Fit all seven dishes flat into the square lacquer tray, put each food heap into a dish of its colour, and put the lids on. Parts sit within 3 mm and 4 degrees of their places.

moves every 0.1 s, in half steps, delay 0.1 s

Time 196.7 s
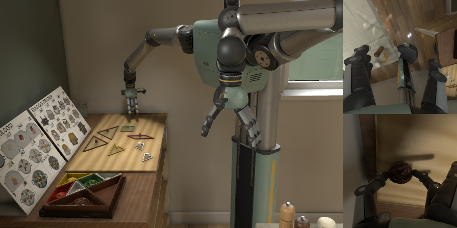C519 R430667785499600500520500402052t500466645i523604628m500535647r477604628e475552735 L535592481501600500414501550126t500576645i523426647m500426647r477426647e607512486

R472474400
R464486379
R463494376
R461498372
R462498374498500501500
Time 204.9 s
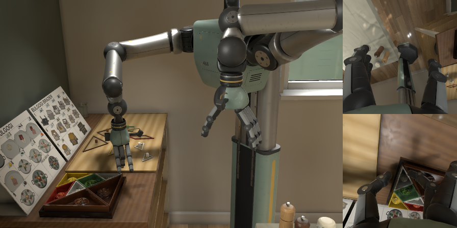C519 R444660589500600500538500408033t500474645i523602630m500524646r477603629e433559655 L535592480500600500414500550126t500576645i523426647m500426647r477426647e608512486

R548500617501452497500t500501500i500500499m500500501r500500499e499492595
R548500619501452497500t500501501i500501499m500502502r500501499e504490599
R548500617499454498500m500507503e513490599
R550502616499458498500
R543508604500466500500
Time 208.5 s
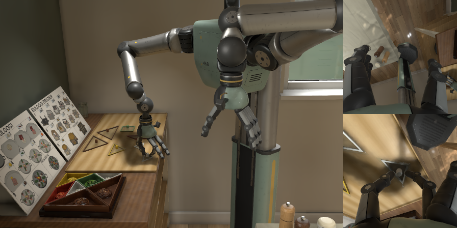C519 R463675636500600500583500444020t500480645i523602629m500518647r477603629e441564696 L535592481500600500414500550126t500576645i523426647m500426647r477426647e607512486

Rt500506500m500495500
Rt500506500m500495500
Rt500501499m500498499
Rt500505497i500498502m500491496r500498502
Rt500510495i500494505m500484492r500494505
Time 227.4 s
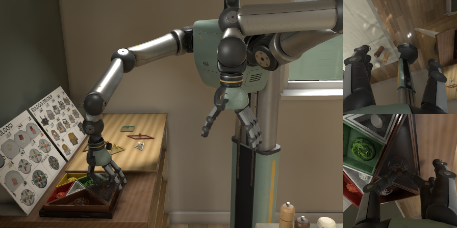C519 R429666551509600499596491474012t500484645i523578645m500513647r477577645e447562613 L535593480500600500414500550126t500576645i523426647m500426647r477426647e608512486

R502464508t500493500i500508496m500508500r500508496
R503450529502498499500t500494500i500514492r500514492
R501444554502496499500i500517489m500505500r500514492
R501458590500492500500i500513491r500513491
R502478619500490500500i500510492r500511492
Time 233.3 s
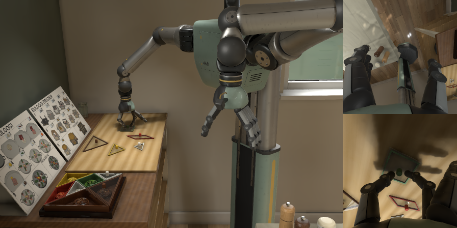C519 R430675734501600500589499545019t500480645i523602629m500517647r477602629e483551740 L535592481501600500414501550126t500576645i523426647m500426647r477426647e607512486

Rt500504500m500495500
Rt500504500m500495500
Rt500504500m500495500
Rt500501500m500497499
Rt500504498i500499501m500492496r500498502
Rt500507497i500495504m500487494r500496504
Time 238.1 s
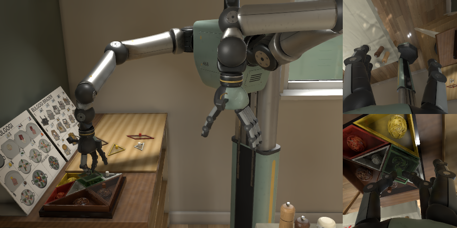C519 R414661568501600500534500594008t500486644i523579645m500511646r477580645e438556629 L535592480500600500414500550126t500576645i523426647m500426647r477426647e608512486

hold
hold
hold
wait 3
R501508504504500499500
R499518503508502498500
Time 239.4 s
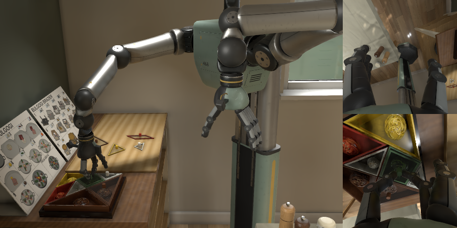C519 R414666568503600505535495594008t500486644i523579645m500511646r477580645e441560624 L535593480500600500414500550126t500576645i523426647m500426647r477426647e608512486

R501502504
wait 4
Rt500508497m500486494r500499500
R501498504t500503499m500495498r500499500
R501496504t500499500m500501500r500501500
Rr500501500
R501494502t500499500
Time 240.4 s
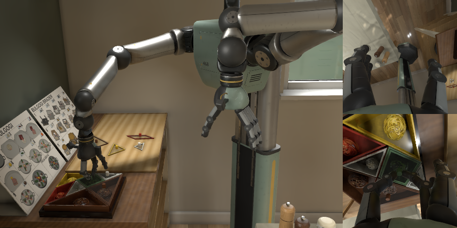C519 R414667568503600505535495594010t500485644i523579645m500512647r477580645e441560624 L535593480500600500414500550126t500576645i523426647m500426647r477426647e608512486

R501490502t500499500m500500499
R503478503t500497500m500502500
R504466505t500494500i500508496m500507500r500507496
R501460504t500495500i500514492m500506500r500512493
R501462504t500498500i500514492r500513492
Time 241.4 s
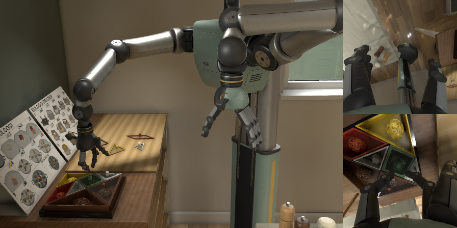C519 R414657568503600505535495594022t500479644i523597634m500519646r477600632e440554626 L535593480500600500414500550126t500576645i523426647m500426647r477426647e608512486

Ri500504496r500502498 B500500509
Ri500503497 B500500525
Ri500501499 B500500542
B500500554
B500500561
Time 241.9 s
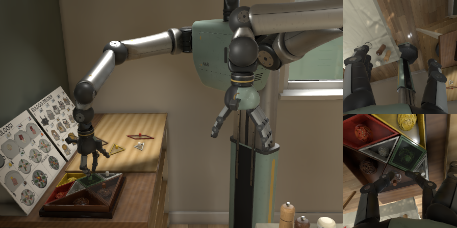C519 R418657558503600505528495596022t500479644i523602629m500519646r477602629e439554617 L545592479501600500410501544126t500576645i523426647m500426647r477426647e618512489

B500500563
B500500556
B500500547
B500500533
B500500514
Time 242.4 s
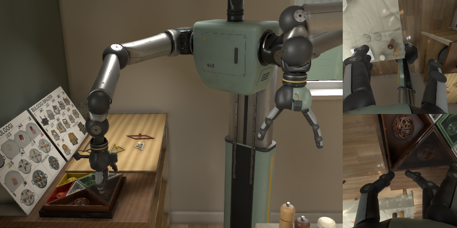C519 R437657525501600505505495600022t500479644i523603629m500519646r477602629e444554587 L579593477500600500403500522126t500576645i523426647m500426647r477426647e647512505

hold
hold
hold
hold
hold
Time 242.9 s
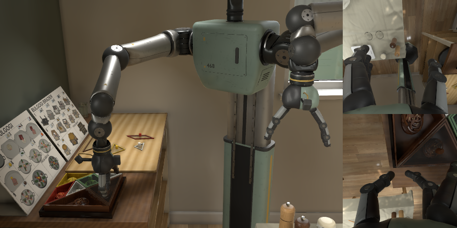C519 R437657524501600505504495600022t500479644i523603629m500519646r477602629e444554587 L580592478501600500402501521126t500576645i523426647m500426647r477426647e648512505

R504490522t500498500m500502500
R504484544500502500500
R501488570500504500500
R505492594500506498500
R507496614498506498500
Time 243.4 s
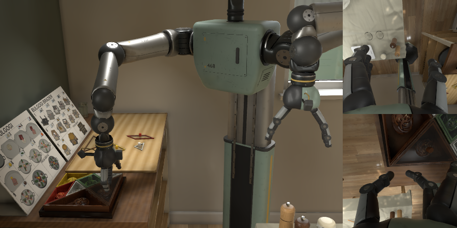C519 R438655534500600505506495600026t500477644i523603629m500521646r477602629e434552600 L581593478500600500402500521126t500576645i523426647m500426647r477426647e648512505

R509498624498506498500
R511500626500508498500
R511500626500510498500
R511500626500510498500
R509500628500510500500e485498612
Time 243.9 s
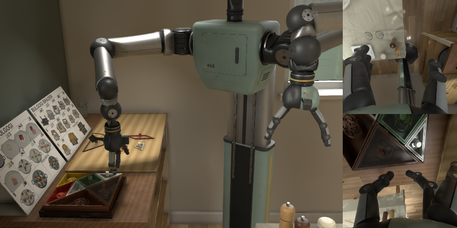C519 R440655564501600504512496599026t500477644i523603629m500521646r477602629e424552626 L581592478500600500402500521126t500576645i523426647m500426647r477426647e648512505

R509500628500510500500e493494614
R511500626500510498500
R511500624500512498500
R509498626500512500500
R509498626498512500500
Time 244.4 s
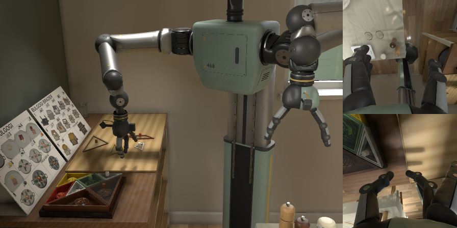C519 R443655603501600503524497597026t500477644i523603629m500521646r477602629e426551667 L580592478500600500402500521126t500576645i523426647m500426647r477426647e647512505

R511498626498512500500
R511500624500510500500
R509500626500512500500
R509500620500512500500e597496621
R509500624500510500500e615496617
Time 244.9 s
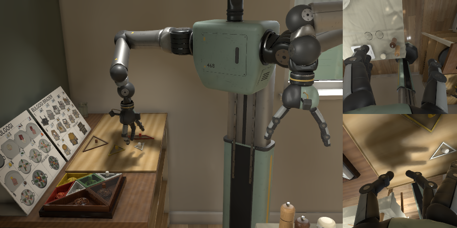C519 R445655638501600501534498594026t500477644i523603629m500521646r477602629e448551705 L580592478500600500402500521126t500576645i523426647m500426647r477426647e647512505

R509500622498510500500
R511500624500510500500
R509500622500510502500e626480567
R507500626500510502500e628480553
R509504624500510500500e614482537
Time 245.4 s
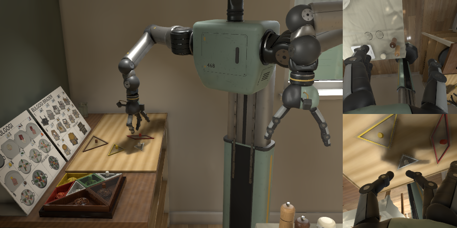C519 R448655672500600500543500590026t500477644i523603629m500521646r477602629e483546727 L580592478500600500402500521126t500576645i523426647m500426647r477426647e647512505

R509510618500508500500e586468521
R509524604500506500500e536448504
R507536584500504500500e502458496
R502540552
R502540526500502502500
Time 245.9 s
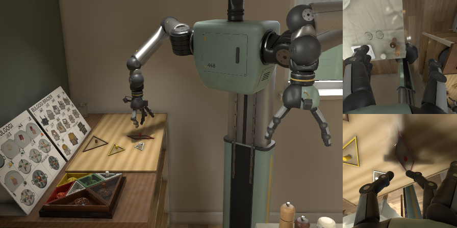C519 R450660698501600500548500588026t500477644i523603629m500521646r477602629e494538729 L581592478500600500402500521126t500576645i523426647m500426647r477426647e647512505

R502528510
R502518502
R502510500
R502504500
hold
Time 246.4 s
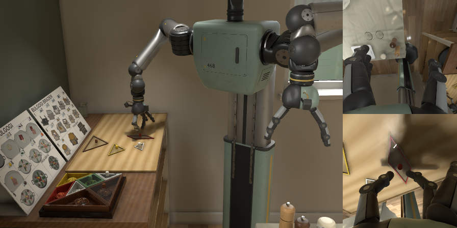C519 R450667702500600500549500587026t500477644i523603629m500521646r477602629e492541729 L580592478501600500402501521126t500576645i523426647m500426647r477426647e647512505

R500500500
hold
hold
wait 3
R504500498
hold
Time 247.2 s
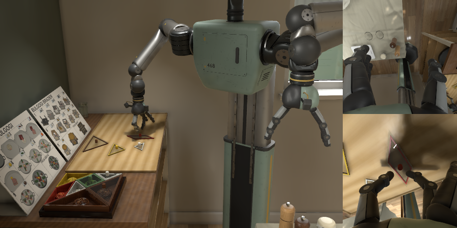C519 R450667701500600500549500587026t500477644i523603629m500521646r477602629e492541729 L580592478501600500402501521126t500576645i523426647m500426647r477426647e647512505

hold
hold
R500512502
R500524504
R500526504
R500524502e494520500
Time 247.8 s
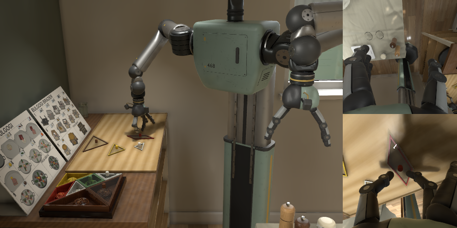C519 R450671701500600500549500587026t500477644i523603629m500521646r477602629e490543729 L580592478501600500402501521126t500576645i523426647m500426647r477426647e647512505

R502516500502502500500
R502510502
R502504500500500500500
hold
hold
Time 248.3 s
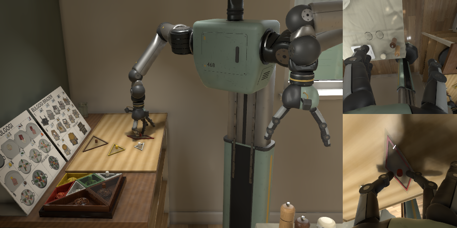C519 R450675701500600500549500587026t500477644i523603629m500521646r477602629e489545729 L580592478501600500402501521126t500576645i523426647m500426647r477426647e647512505

R502500502
Rt500501500m500499500
Rt500504500m500496500
hold
R502498500t500504500m500495500
Rt500504500m500495500
Rt500504500m500495500
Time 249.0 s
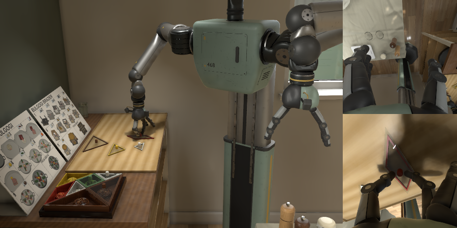C519 R450675701500600500549500587016t500482644i523603629m500516646r477602629e489545729 L580592478501600500402501521126t500576645i523426647m500426647r477426647e647512505

Rt500504500m500495500
Rt500504500m500495500
Rt500499500m500499499
Rt500504498i500498502m500492496r500498502
Rt500509496i500494505m500485493r500494505
Rt500512495m500482492
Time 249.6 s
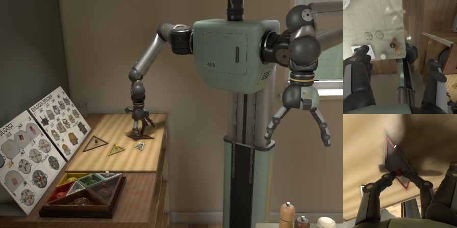C519 R450675702500600500549500587009t500484644i523601631m500511646r477600631e489545729 L580592478501600500402501521126t500576645i523426647m500426647r477426647e647512505

R502496500i500494505r500494505
R502478500i500494505r500494505
R502456502i500494505r500493505
R500430502i500494505r500493505e532460504
R498414492500502500500e532452502
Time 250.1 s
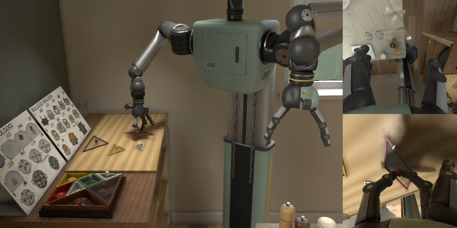C519 R450665702500600500549500587008t500485644i523592638m500511646r477590639e493540729 L580592478501600500402501521126t500576645i523426647m500426647r477426647e647512505

R486422456500510500500r500495503e500468496
R469442418500518500500e458494490
R457470394500524498500e422518483
R453488384500530498500r500498501e396532471
R453498382500532500500e390538461
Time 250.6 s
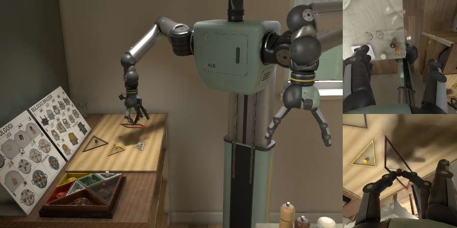C519 R441652679500600501565499576008t500485644i523587641m500511646r477585642e479539725 L580592478500600500402500521126t500576645i523426647m500426647r477426647e647512505

R455498384500534500500i500501499r500498501e386536447
R457498384500538500500e388536437
R459498384500540500500r500498501
R457498382500542500500
R457498380500542500500
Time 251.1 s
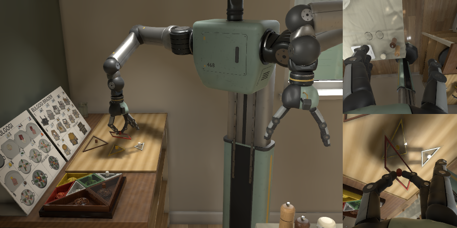C519 R428652646501600500587499548008t500485644i523584643m500511646r477583643e449548707 L580592478501600500402501521126t500576645i523426647m500426647r477426647e647512505

R457498382500544500500m500484493r500498501
R455498384500544502500
R457496386500544502500
R457496382500546500500
R455498382500544500500
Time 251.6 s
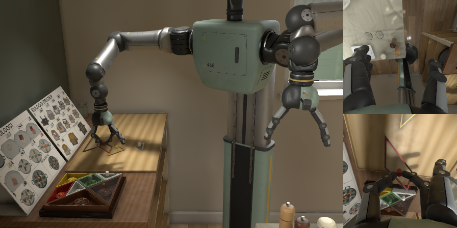C519 R415652613502600500600498508008t500485644i523584643m500511646r477581644e429552678 L580592478501600500402501521126t500576645i523426647m500426647r477426647e647512505

R455498382500542502500e463506382
R457498386500540502500
R455494384500540502500
R457496384498538502500
R457498382498536502500e501504366
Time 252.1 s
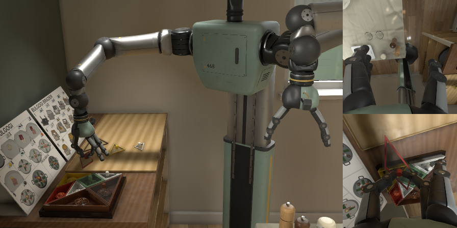C519 R403652580502600500595498469008t500485644i523584643m500511646r477581644e423555645 L580592478501600500402501521126t500576645i523426647m500426647r477426647e647513505

R455498384500532502500e515494356
R453496384498528502500
R461506402498522502500
R469516424500516502500e553522368
R476522446500510502500e559524386
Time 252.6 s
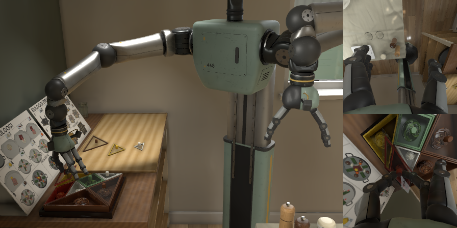C519 R392655551503600499585497447008t500485644i523584643m500511646r477581644e431557607 L580593478501600500402501521126t500576645i523426647m500426647r477426647e648512505

R484526468498506504500
R494526490
R498518502
R500512506
R502506506
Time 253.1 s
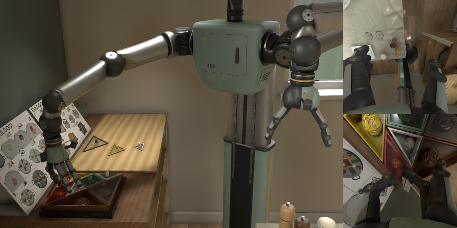C519 R389661546502600499583498444008t500485644i523584643m500511646r477581644e438562596 L581592478500600500402500521126t500576645i523426647m500426647r477426647e648513505

R504502504
hold
hold
hold
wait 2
R504496508
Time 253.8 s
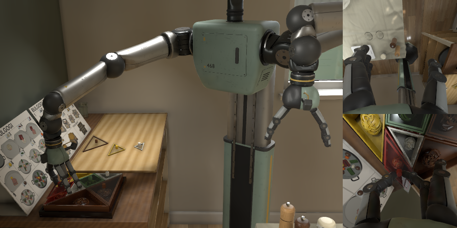C519 R389662546502600499583498444008t500485644i523584643m500511646r477581644e438563596 L580592478501600500402500521126t500576645i523426647m500426647r477426647e648513505

R504496510
R504498508
hold
hold
hold
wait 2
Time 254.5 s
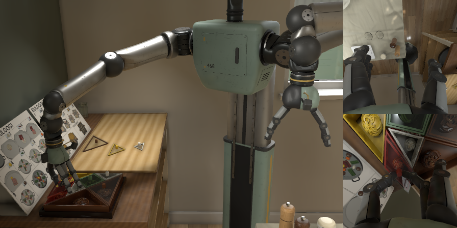C519 R390662547502600499583498444008t500485644i523584643m500511646r477581644e437562597 L580592478500600500402500521126t500576645i523426647m500426647r477426647e648513505

hold
R500508506500504498500
R498516504500508496500
R500516502
R502514500498502500500
R504512506500502500500
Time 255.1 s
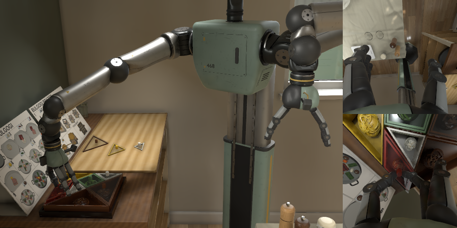C519 R389665546504600499581496441008t500485644i523584643m500511646r477581644e443567591 L580592478501600500402501521126t500576645i523426647m500426647r477426647e648512505

R504508508
R504504506
R504502506
hold
R504498504
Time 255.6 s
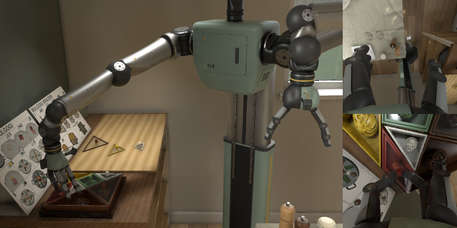C519 R389668547504600499580496441008t500485644i523584643m500511646r477581644e445570590 L580592478500600500402500521126t500576645i523426647m500426647r477426647e648513505

hold
R504498506498500500500
hold
hold
R504498504t500509496i500504498m500488495r500499500
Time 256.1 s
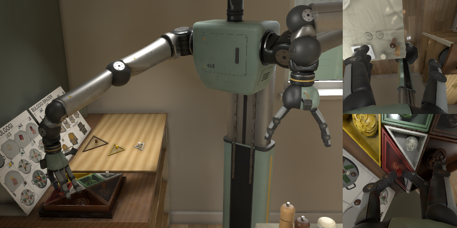C519 R389668547504600498580496441008t500485644i523584643m500511646r477581644e445570590 L580592478500600500402500521126t500576645i523426647m500426647r477426647e648513505

R504496504t500503499i500501499m500496499
Rt500499500i500499500m500501500r500501500
R504494506r500501500
R504494506t500499500
R504490506t500499500i500501500m500501500
